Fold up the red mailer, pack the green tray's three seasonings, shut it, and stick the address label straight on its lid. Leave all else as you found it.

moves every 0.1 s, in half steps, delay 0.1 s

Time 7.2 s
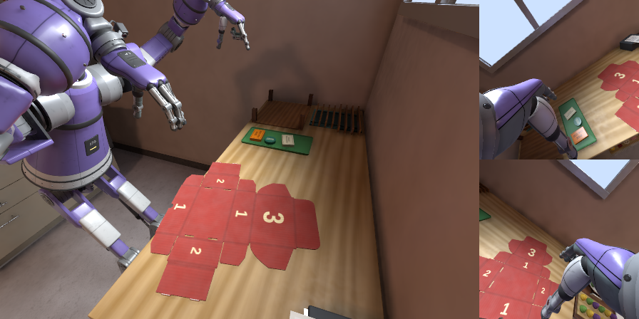C537 R452554360500600500594500465096t515488623i521606624m504606625r487607622e410537303 L490537475500600500406500535072t515512623i515395624m506456574r490460566e420533519

Ri495500500m501447474r501445484
Ri495500500m502449453r502441459
Rm502470457r503462446
Rr501489464
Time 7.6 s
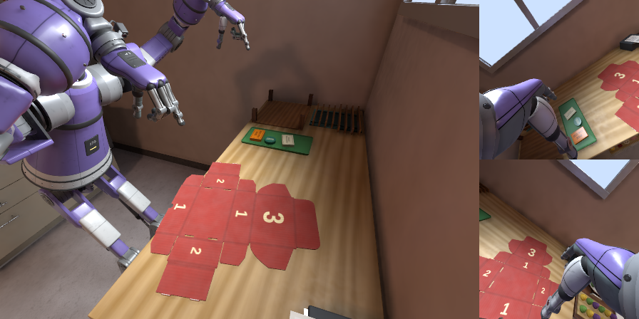C537 R452554360500600500594500465073t515488623i516605624m505547589r489545594e410537303 L490537475500600500406500535072t515512623i515395624m506456574r490460566e420533519

Rr501498484
Rm500500498r500500495
hold
hold
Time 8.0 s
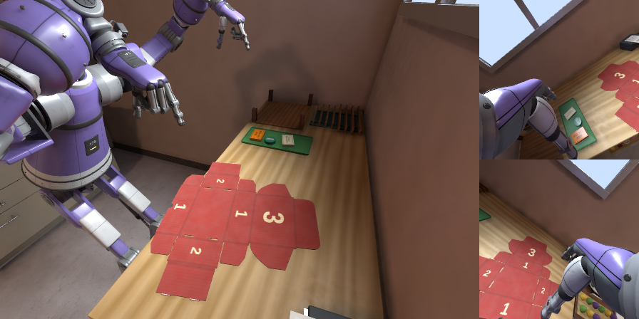C537 R452554360500600500594500465072t515488623i515605624m506544575r490540567e410537303 L490537475500600500406500535072t515512623i515395624m506456574r490460566e420533519

hold
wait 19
R510538501500474500500e483526477 L511532466499520498500t500496501i500509502
R519576501500446500500e469562460 L523564433500540496500t500491502i500515502e512516500
R524594498500436500500e464582456 L530578417499548494500t500489501i500516497e523520496
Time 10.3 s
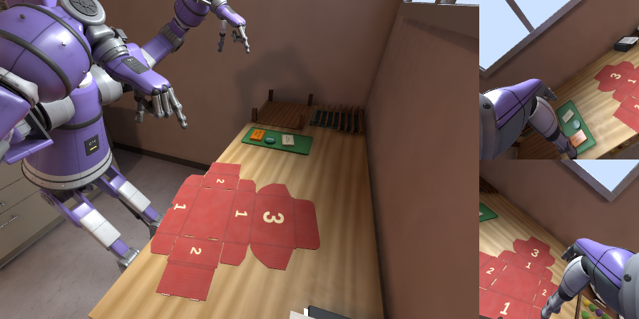C537 R453559361500600500597500477072t515488623i515605624m506544574r490541566e409539301 L491541470501600500410501544067t515510624i515400625m506456574r490460566e421534519

R523592501502436499500 L530574417499550494500t500488500i500512492
R523590504502436499500 L528576421497550495500t500490496i500510485
R522590502500434500500 L526574422496548493500t500490490i501509486
R522590502500436500500 L528574421496546493500t500488483i500503492
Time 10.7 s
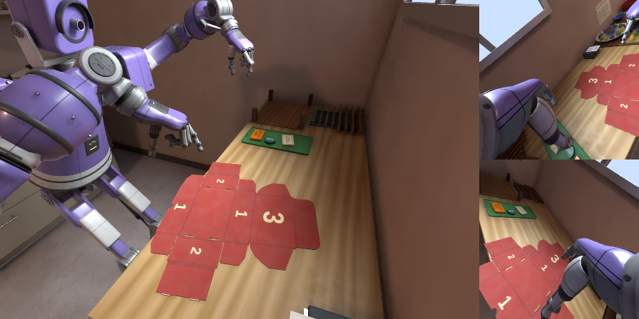C537 R458579361500600500597500525072t515488623i515605624m506544574r490541566e401556293 L498558453505600498433505574042t515495623i515419614m506456574r490460566e426535517

R523592501502436499500 L529574420498548492500t500492487i500503496
R523590501502438499500 L530574422498548492500t500495492i500501499
R523592501502436499500 L529576420497550495500t499499500i500502499
R523592501499436498500 L529576420497550495500t500495499i501506498m500500498r500500498
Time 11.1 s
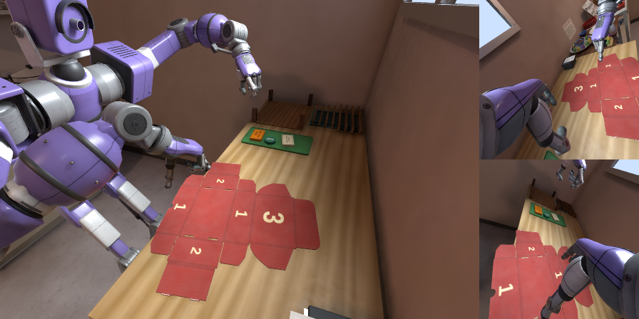C537 R463599361499600500574500567072t515488623i515605624m506544574r490541566e397570292 L504574435508600495463508593030t516485608i516423608m506456574r490460566e435529510

R523590501499436498500e519538522 L531576419496548493500t500499499i500501499m500501500r500501500
R522590502500436500500e527534529 L531574419498548492500t501496498i501503499m500500499r500500499
R522590502500438500500 L529576420498548492500t501501499i500497501m500500501r500500501
R517588502501452497500 L529576420496548493500e571558421
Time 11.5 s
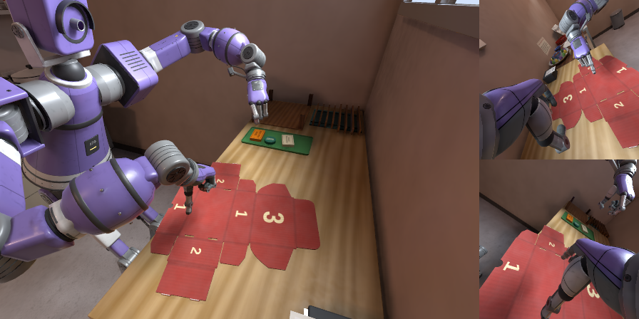C537 R468619362499600500535500594072t515488623i515605624m506544574r490541566e401579297 L510590418509599491499509600025t516482607i517426606m506457573r490460565e451531495

R510584501501470497500 L528578421497548495500t500502500e568580415
R504568500499486498500 L521582425497540495500
R502548499 L514588433497530495500
R500532500 L506590449500516496500
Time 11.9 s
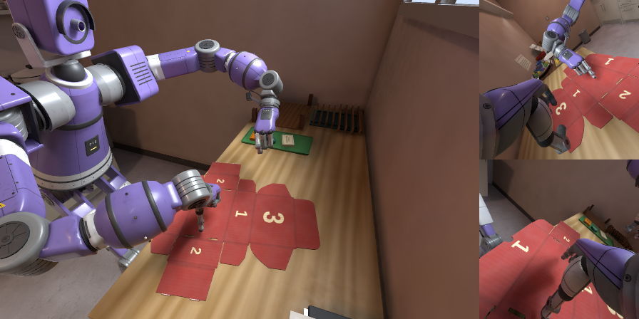C537 R470635362500600500516500599072t515488623i515605624m506544574r490541566e405587303 L516608401509599486532511594028t516483607i517423607m506456574r490460566e466545477

R498522501 L500586462
R498516501 L497574474500500500500
R500514500 L498552483
R499514498 L499528489
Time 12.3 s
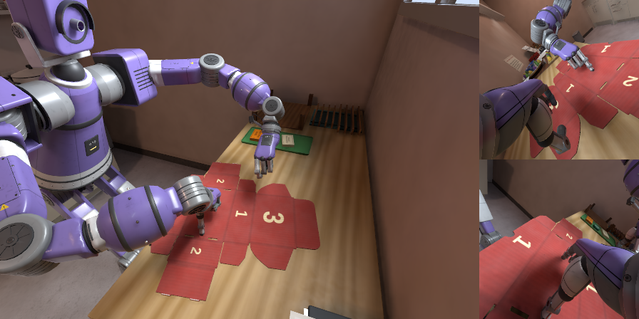C537 R470638362501600500516500599074t515486623i515605624m506544574r490541566e404589304 L515625393509599485536511593028t516483607i517423607m506456574r490460566e470556466

Rt500502501
hold
Rt500503501
hold
Ri501500500
Rt500503501 L502502499
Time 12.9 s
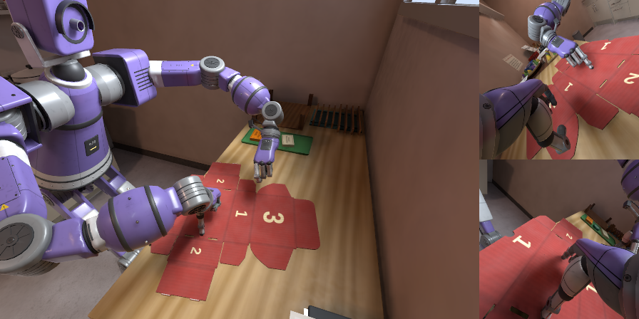C537 R470638362501600500516500599074t515487623i515606623m506544574r490541566e404589304 L515627393509598485536510593028t516483607i517423607m506456574r490460566e470558464

hold
Rt500504501
L502500499
hold
Ri500498500
Rt500505502i500497501
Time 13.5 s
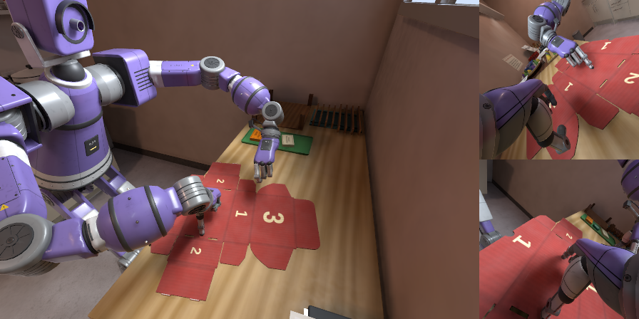C537 R470638362501600500516500599074t515487622i515606623m506544574r490541566e404589304 L515627392509598485536510593028t516483607i517423607m506456574r490460566e470558464

Ri500495502
Ri500494502
Ri501492502
hold
Rt500506502i501491502
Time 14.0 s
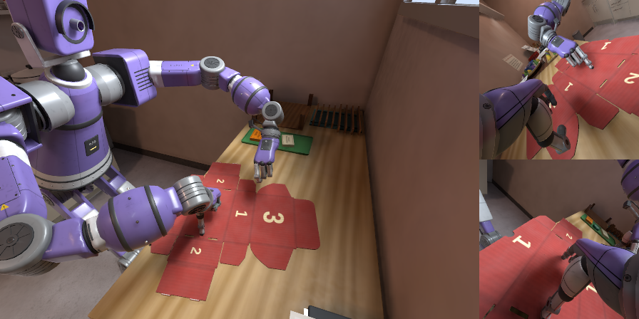C537 R470638362501600500516500599073t515487623i515605624m506544574r490541566e404589304 L515627392509598485536511593028t516483607i517423607m506456574r490460566e470558464

Ri501490503
Rt500507502i501489503
Ri501488503
Ri501487503
Rt500508502
hold
Rt500509503
hold
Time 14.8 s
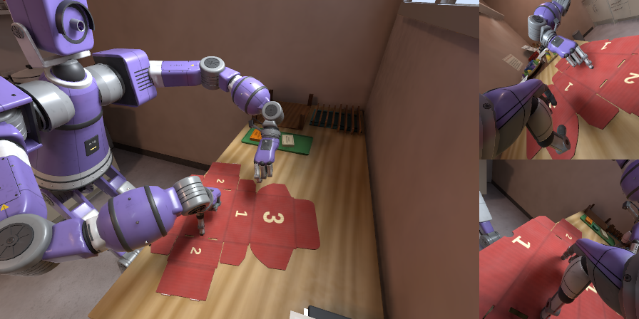C537 R470638362501600501516499599073t515486622i515604624m506544574r490541566e404589304 L515627392509598485536511593028t516483607i517423607m506456574r490460566e470558464

hold
Rt500510503
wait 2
Rt500510503
hold
Ri500488503
Rt500510503
hold
Rt500511503
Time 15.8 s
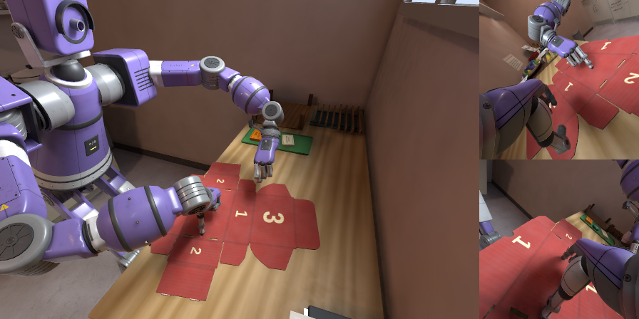C537 R470638362501600501516499599072t515487623i515603624m506544574r490541566e404589304 L515627392509598485536511593028t516483607i517423607m506456574r490460566e470558464

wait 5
Ri501488503
Rt500511503
hold
hold
hold
hold
Rt501512503
hold
Rt500512503
hold
R501516497
R504516495499504503500
R508516493498508501500
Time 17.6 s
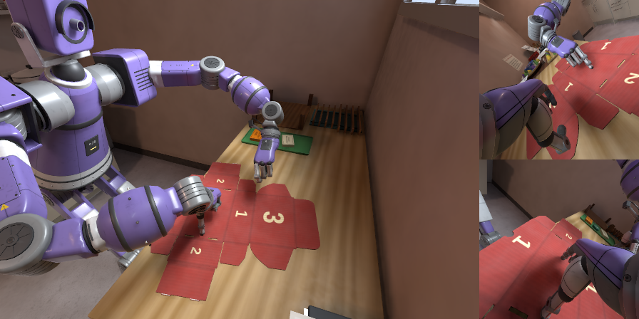C537 R470638362501600501516499599072t516487623i516604624m506544574r490541566e404589304 L515627392509598485536510593028t516483607i517423607m506456574r490460566e470558464

R511516492498510501500
R518516490498512501500t499512503
R521516489498514501500i497488502 L504504500
R521516489498516501500 L504522500
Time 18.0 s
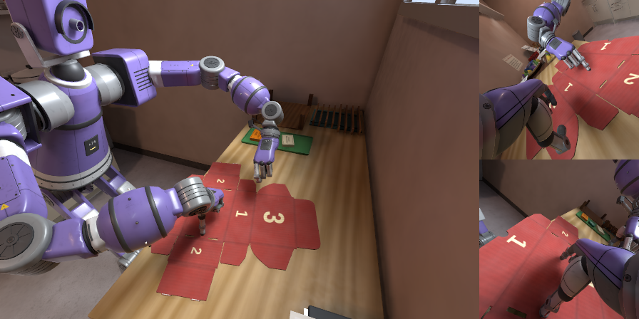C537 R473638361500600501523499597069t518489624i518602625m506544574r490541566e404589304 L515627392509598485536510593028t516483607i517423607m506456574r490460566e470558464

R519518489498516501500t496509502i496490502 L502542499
R517518489497516499500 L502548499
R515518490497512499500t497507501 L502542499
R513518491498510501500t497506501i497491501 L502526499
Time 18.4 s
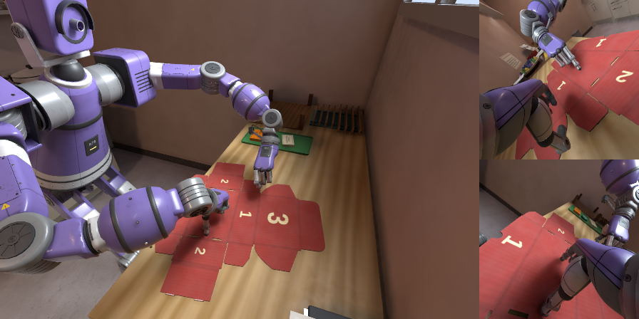C537 R476638360501600501533499594065t516492624i516600626m506544574r490541566e405589305 L515635393509598485536511593028t516483607i517423607m506456574r490460566e470562463

R509518491498508501500t497505501
R505522493t497505501i497493501e498500501
R501526493498500501500t497504500e498500501
R501532493t497504500i498493501
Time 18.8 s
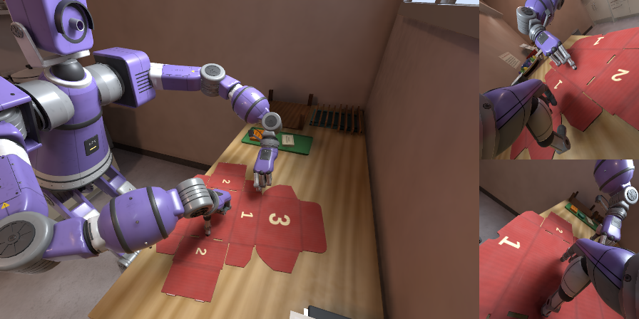C537 R477638360501600501536498593065t516491624i515598626m506544574r490541566e405588305 L515636393509598485536511593028t516483607i517423607m506456574r490460566e470564462

R499534494496500502500t497503500
Ri499494501
R498536492t497503500
Ri500494501
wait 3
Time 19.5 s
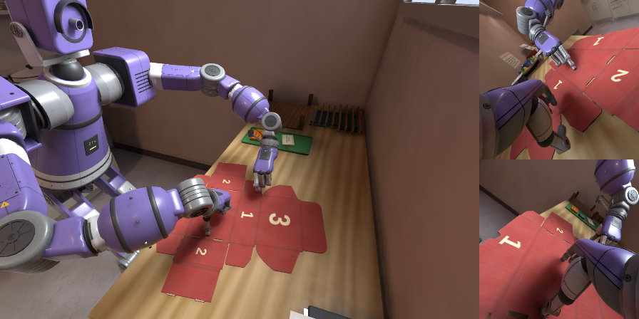C537 R477638360501600501535499594066t516490623i514599625m506544574r490541566e405588305 L515636393509598485536510593028t516483607i517423607m506456574r490460566e470564462

Ri500493502 L505504497
hold
Rt496503501i501493502 L505504497
Ri501493501
Rt496503500i501494501
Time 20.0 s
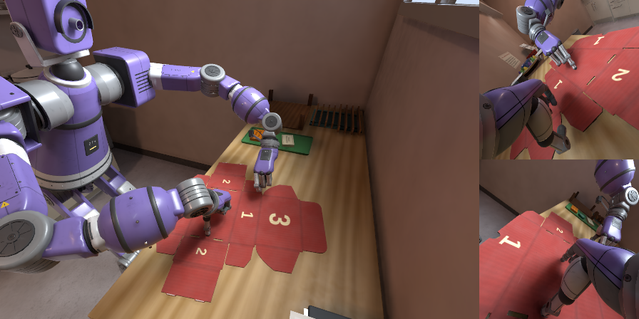C537 R477638360501600501535498594066t516490623i515598626m506544574r490541566e405588305 L516637392509598485536510593028t516483607i517423607m506456574r490460566e470564461

Rt496503500i501495501
Ri501496501
hold
Rt495503500
R497536495
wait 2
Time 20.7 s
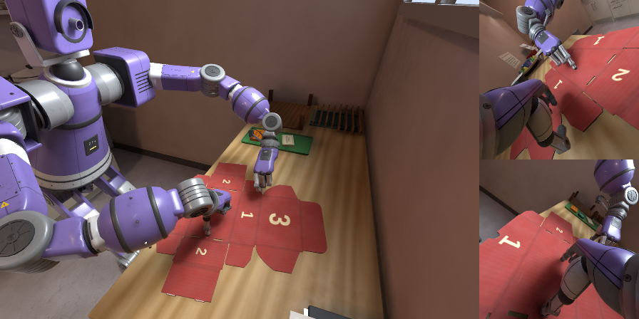C537 R477638360501600501536499593066t516490623i515599626m506544574r490541566e405588305 L516637392509598485536510593028t516483607i517423607m506456574r490460566e470564461

hold
hold
hold
Ri501496501
hold
Rt494503500
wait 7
Ri500497501
hold
Rt493503500i500497500
hold
Ri501498500
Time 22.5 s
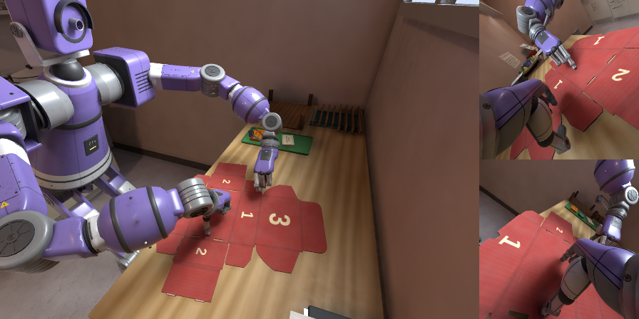C537 R477638360501600501536499593066t516490623i515599625m506544574r490541566e405588305 L515637392509598485536510593028t516483607i517423607m506456574r490460566e470564461

hold
Ri501497501
hold
Ri501496501
Ri501495501
hold
Ri501494502
hold
Ri501493502
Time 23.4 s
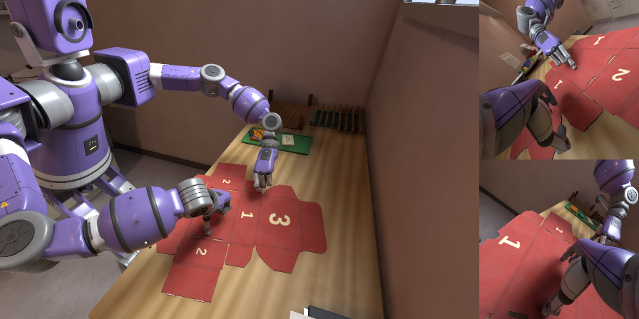C537 R477638360501600501536499593066t516490623i515599625m506544574r490541566e405588305 L516637392509598485536510593028t516483607i517423607m506456574r490460566e470564461

hold
hold
Ri501494501
hold
Ri501495501
hold
hold
Ri501494501
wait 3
Ri501493502
hold
L504504498500502500500 B500499501
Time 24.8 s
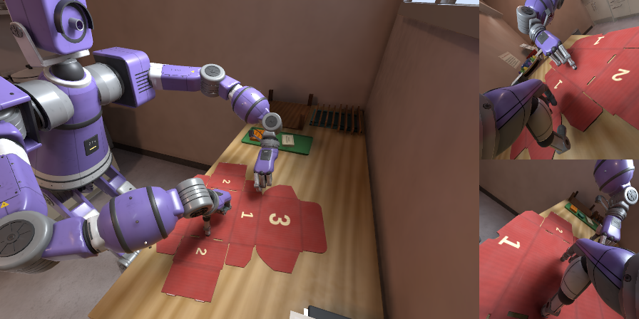C537 R477638360501600501536499593066t516490623i515599625m506544574r490541566e405588305 L516637392509598485536510593028t516483607i517423607m506456574r490460566e470564461

R499536494 L505504497 B499497503
R499536494496500502500 L507502496500502500500 B499496505
hold
hold
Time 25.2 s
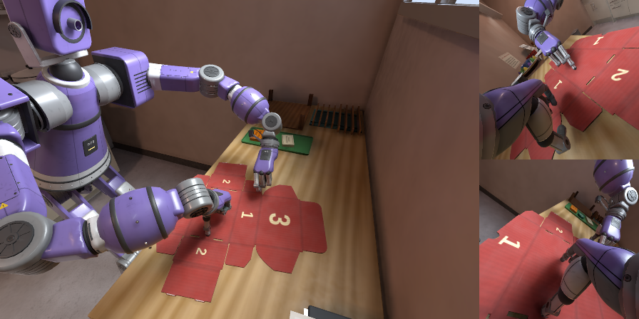C537 R477638360501600501536498593066t516490623i515598626m506544574r490541566e405588304 L515637392510598485536510593028t516483607i517423607m506456574r490460566e469565460

Ri502494501
L504504498
hold
hold
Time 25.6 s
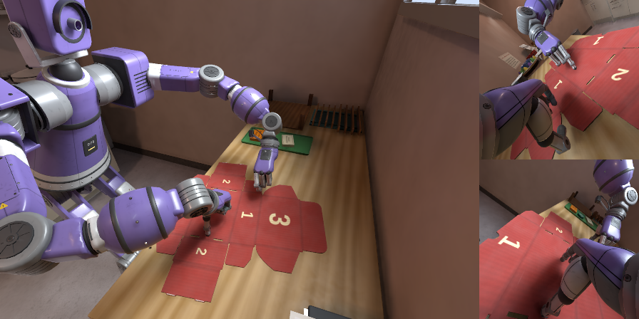C537 R477638360501600501536498593067t516490623i515598625m506544574r490541566e405588304 L515637392510598485536511593028t516483607i517423607m506456574r490460566e469565460

Rt493504500
hold
Ri501493502
hold
R504502498500500500500
hold
Ri501495501
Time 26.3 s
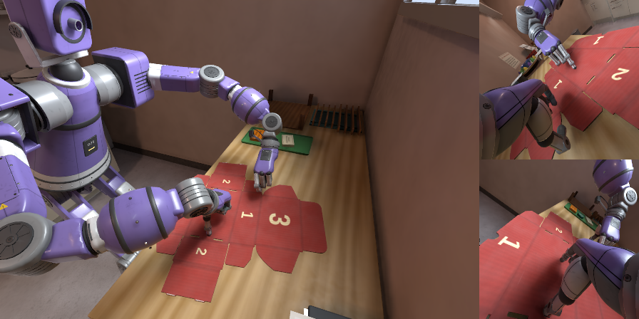C537 R478638360501600502537498593062t510493623i516595627m506544574r490541566e405588304 L516637392510598485536511593028t516483607i517423607m506456574r490460566e469565460

Rt504496501i500499500
Rt506496501i499500500
Rt506495500i499501500
Rt505496499i500502499
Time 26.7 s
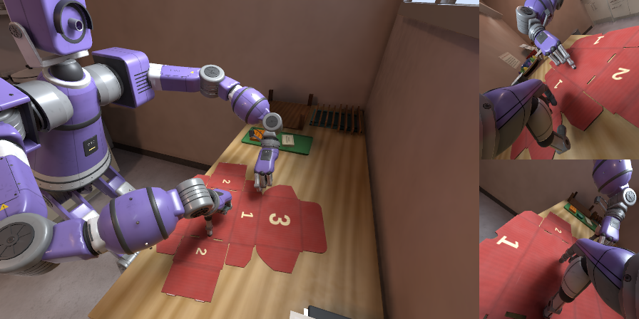C537 R478638360502600502536498593065t513490623i516594627m506544574r490541566e405588304 L516637392510598485536510593028t516483607i517423607m506456574r490460566e469564460

Ri500503499
Ri499504499
Ri499504499
hold
hold
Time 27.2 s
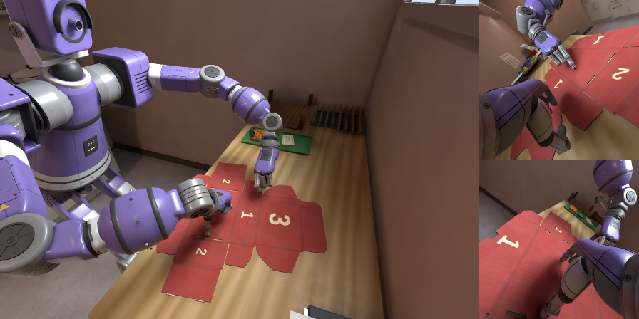C537 R478638360501600502536498593070t516487622i516598626m506544574r490541566e405588304 L516637392510598485536510593028t516483607i517423607m506456574r490460566e469564460

Rt501501500i500503499
hold
Rt500502500
Rt500502500
Rt501503501i499500500
Rt501505501i500499500
hold
Rt500504501i500498500
Rt500503501
Rt499503501i500497501
Ri500497501
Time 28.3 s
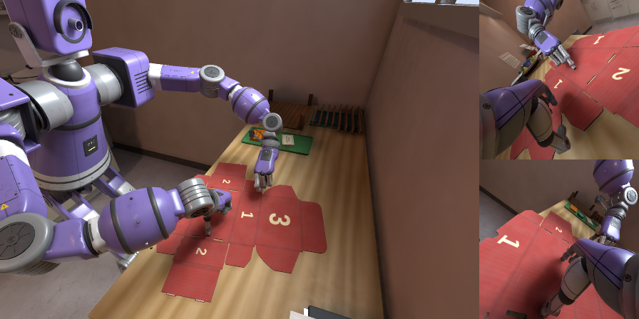C537 R478638360501600501536499593067t517490623i515599625m506544574r490541566e405588304 L516637392510598485536510593028t516483607i517423607m506456574r490460566e469565460

Rt499503500i500496501
hold
Rt499502500i501496501
Ri501496501
Ri501496501
R500494500i501495501 L496484509
R497480499 L488456525
R497464499t499500501i500500501 L481434545
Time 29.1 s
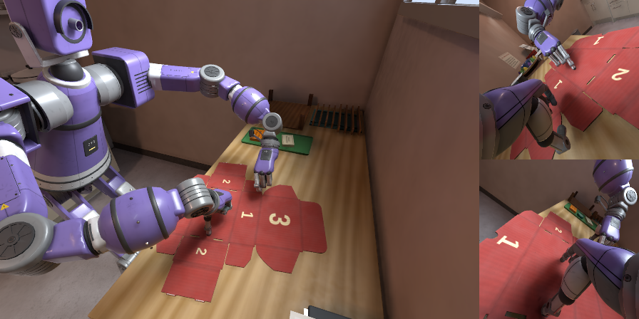C537 R478637360501600501536498593064t516491623i516595626m506544574r490541566e405588304 L516636393510598485536510593028t516483607i517423607m506456574r490460566e469563462

R498452501t500497500i499510498 L472426561
R500452500t500497500i499511497 L463432575
R500460500t500497500 L457446585
R500474500i500506498 L451456590
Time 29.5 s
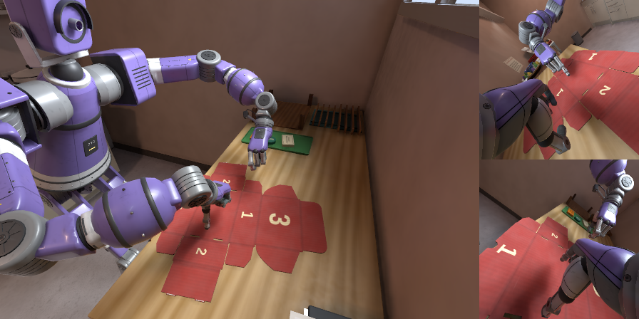C537 R478629359501600501536498593068t515489623i515600626m506544574r490541566e406584302 L510621405510598485536510593028t516483607i517423607m506456574r490460566e464553479

L451462593
L452462592
L451462593
L453464589
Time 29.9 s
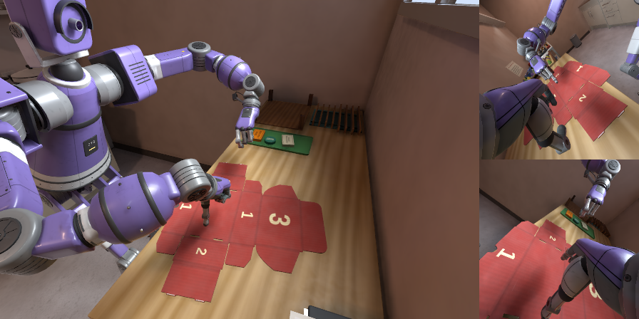C537 R478625359501600501536498593071t515488623i515604624m506544574r490541566e406583302 L499611425510598485536510593028t516483607i517423607m506456574r490460566e452549499

L456466586
L460470577
L469478560
L481486540
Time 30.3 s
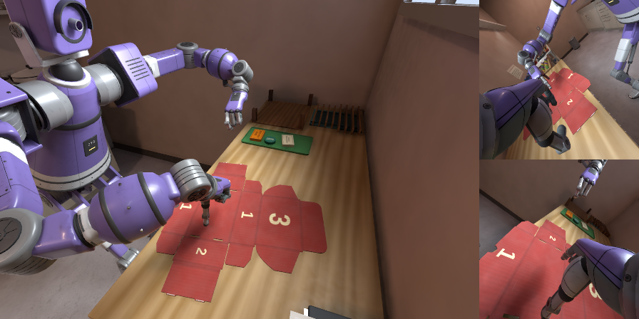C537 R478625360501600501536498593071t515488623i515604624m506544574r490541566e406583302 L489604443510598485536511593028t516483607i517423607m506456574r490460566e437551513

R500500500 L493494515
hold
hold
hold
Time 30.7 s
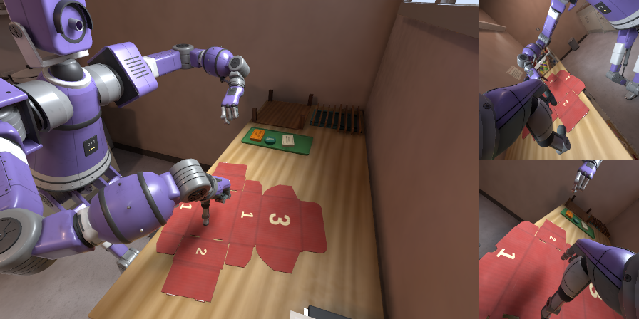C537 R477625360501600501536498593071t515488623i515604624m506544574r490541566e406583302 L487602448510598485536511593028t516483607i517423607m506456574r490460566e433552515

hold
L498500501
L496498502
hold
L500500500
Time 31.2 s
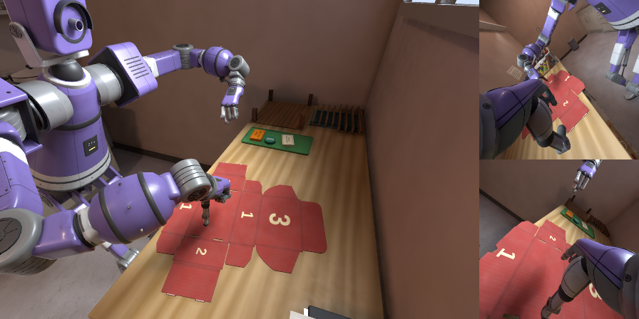C537 R478625360501600501536498593071t515488623i515604624m506544574r490541566e406583302 L486602449510598485536510593028t516483607i517423607m506456574r490460566e433552515

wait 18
B500498502
B498492510
B496484520
B495476528
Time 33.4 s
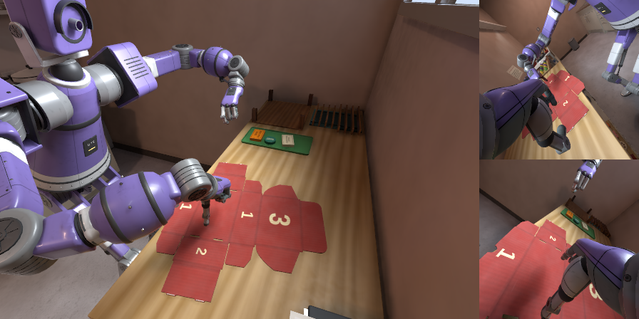C537 R478625360501600501535499594071t515488623i515604624m506544574r490541566e407583301 L486602449510598485535511593028t516483607i517423607m506456574r490460566e431552515

B494471533
B494471535
B495472534
B496476529
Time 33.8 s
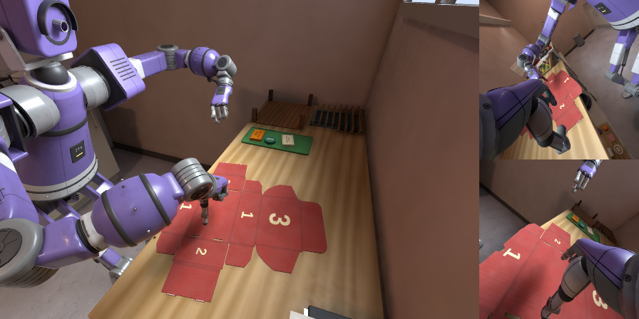C537 R475625361501600501526498597071t515488623i515604624m506544574r490541566e410583296 L475602450511598486526510596028t516483607i517423607m506456574r490460566e414552512

B496483520
B498492510
hold
hold
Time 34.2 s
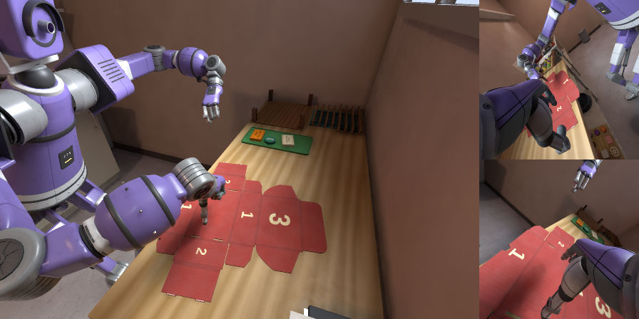C537 R474625361501600502520498598071t515488623i515604624m506544574r490541566e414583293 L468602451512598487520510597028t516483607i517423607m506456574r490460566e403552508

hold
hold
hold
hold
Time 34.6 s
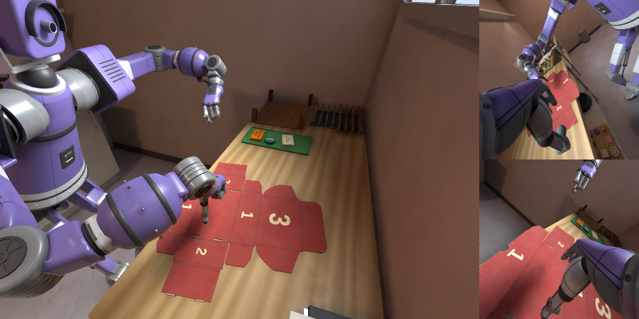C537 R474625362501600501520498598071t515488623i515604624m506544574r490541566e414583293 L468602451512598487520510597028t516483607i517423607m506456574r490460566e404552508

hold
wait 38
L501500502
L501500506500498500500
L500500513502496499500
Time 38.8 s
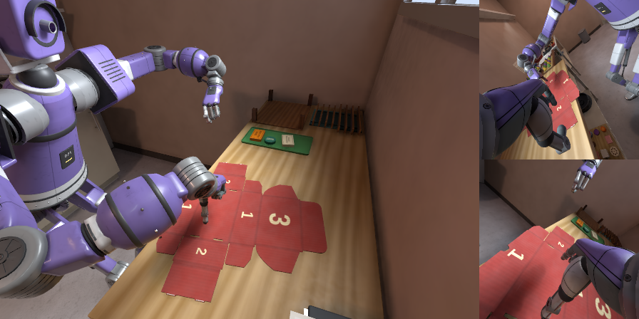C537 R474625362501600501520498598071t515488623i515604624m506544574r490541566e414583293 L468602451512598487520510597028t516483607i517423607m506456574r490460566e404552508

L501498518502494499500
L500498521502494499500
L502500524502492499500
L502502529502490499500
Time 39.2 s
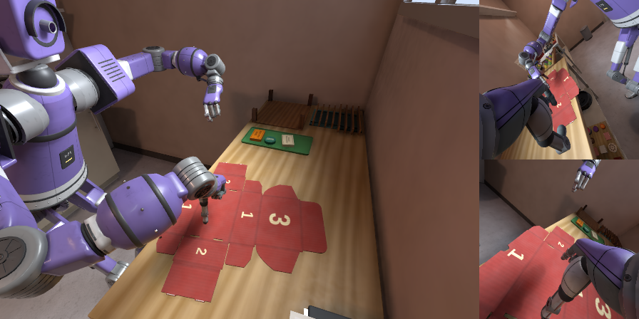C537 R474625362501600501520498598071t515488623i515604624m506544574r490541566e414583293 L468602455513598488517509598028t516483607i517423607m506456574r490460566e402553509

L501502531500490500500
L499504532500490500500
L499506532500488500500
L500508530500488500500
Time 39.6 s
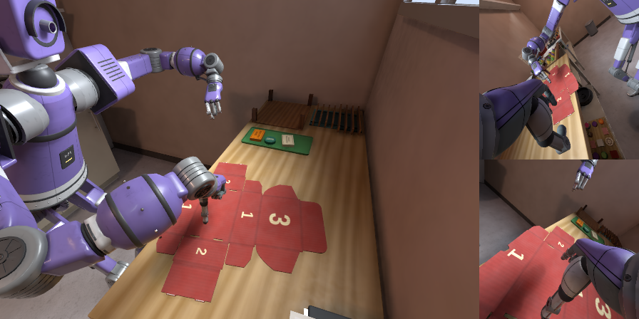C537 R474625362501600501520498598071t515488623i515604624m506544574r490541566e414583293 L469602462514598490509509599028t516483607i517423607m506456574r490460566e398555510

L500510525498488501500e482512505
L499514523496488502500e484512504
L501516518496490502500e488510502
Re498500501 L503518510495492503500e495546498
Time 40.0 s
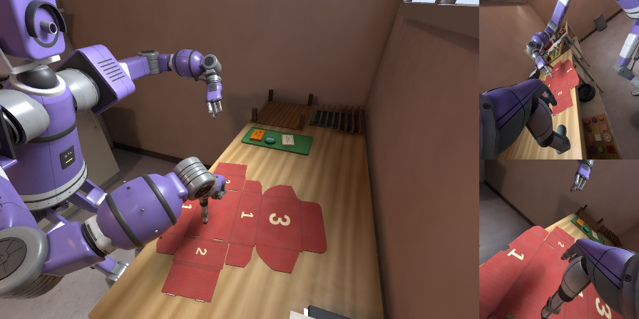C537 R474625362501600501520498598071t515488623i515604624m506544574r490541566e414583293 L469604468514598490500510599028t516483607i517423607m506456574r490460566e394557511

L505520502492494502500e500558496
L510528490490496503500e509570491
L516538475489498504500e516574487
L522536461489500504500e529570482
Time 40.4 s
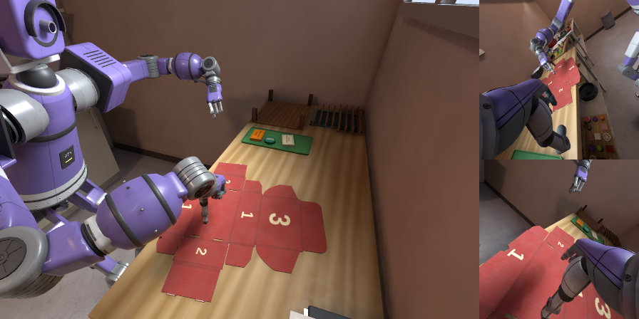C537 R474625362501600501520498598071t515488623i515604624m506544574r490541566e414583293 L468607470514598488494513599028t516483607i517423607m506456574r490460566e392562512

L524530453490504503500e532560480
L522518454494506501500e535542481
L522512456496506502500e535528481
L522506454498508501500e537522480
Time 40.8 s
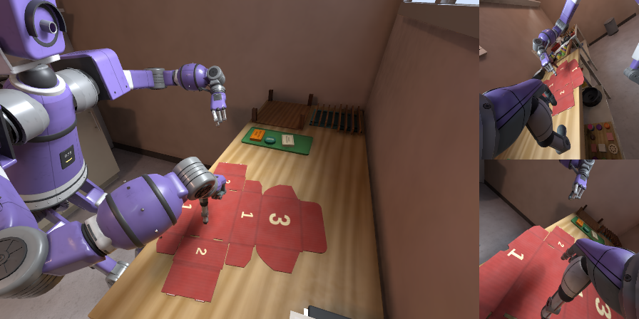C537 R475625362501600501520498598071t515488623i515604624m506544574r490541566e414583293 L473613462511598481496520598028t516483607i517423607m506456574r490460566e398574508

L523504451497510499500e539518479
L522500449499510498500e539514479
L522496452502510499500e539506479
L522494454504510498500e540500478
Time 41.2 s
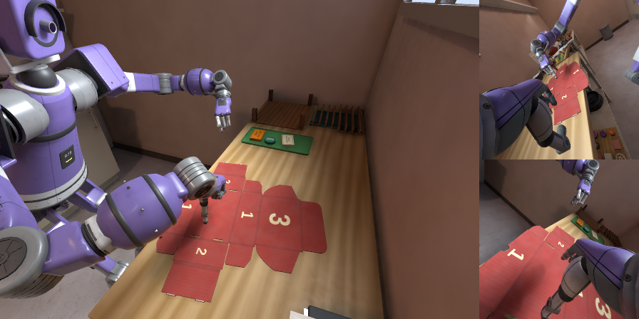C537 R474625362501600501520498598071t515488623i515604624m506544574r490541566e414583293 L478614451510597479502521598028t516483607i517423607m506456574r490460566e407579503

L522492456504510498500e539496479
L518490458505510497500e537494480
L517488461504510495500e533492482
L516486466504508495500e530490484
